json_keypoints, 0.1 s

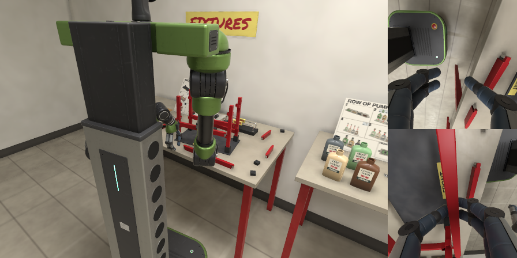R 499 -16 877, -5 21 -98, -100 1 6, 10, tips 0 -13 144, 12 14 147, -12 14 146. L 309 52 834, -1 -16 -99, 100 -7 0, 40, tips 0 29 146, 12 -28 146, -12 -28 146. Base. Camera -633 -518 1477, 81 39 -44, 44 -90 1
{"right": {"points": [505.2, -40.9, 994.7, 513.4, -16.4, 876.6, 483.9, -16.0, 878.3], "thumb": [0.0, -12.7, 144.5], "index": [11.5, 13.9, 146.5], "middle": [-11.5, 14.1, 146.1]}, "left": {"points": [311.0, 71.0, 953.0, 339.2, 50.1, 834.4, 279.7, 54.5, 834.5], "thumb": [0.0, 29.1, 145.7], "index": [11.5, -27.8, 146.3], "middle": [-11.5, -27.7, 146.2]}, "base": [0.0, 0.0, 0.000]}

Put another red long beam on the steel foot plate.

{"right": {"points": [514.3, -45.6, 994.7, 515.0, -20.5, 876.9, 495.1, -19.7, 878.7], "thumb": [0.0, 12.1, 131.7], "index": [11.5, -9.9, 134.6], "middle": [-11.5, -8.6, 135.2]}, "left": {"points": [311.0, 71.0, 952.9, 339.2, 50.1, 834.4, 279.7, 54.5, 834.4], "thumb": [0.0, 29.1, 145.6], "index": [11.5, -27.3, 146.2], "middle": [-11.5, -27.2, 146.1]}}
